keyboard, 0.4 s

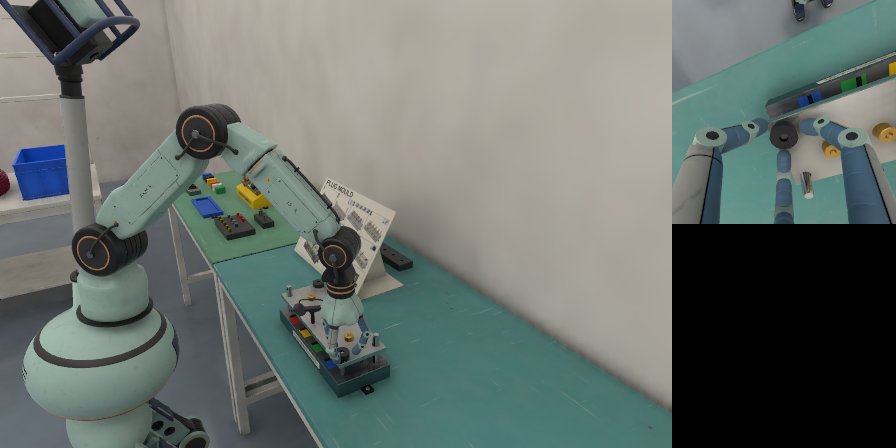R 0 657 825, 0 100 0, 39 0 92, 42, tips 0 -29 146, 25 15 146, -25 15 147. Base. Camera 765, -1 39 92, 100 2 0

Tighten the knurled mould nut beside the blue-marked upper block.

> f1 q51
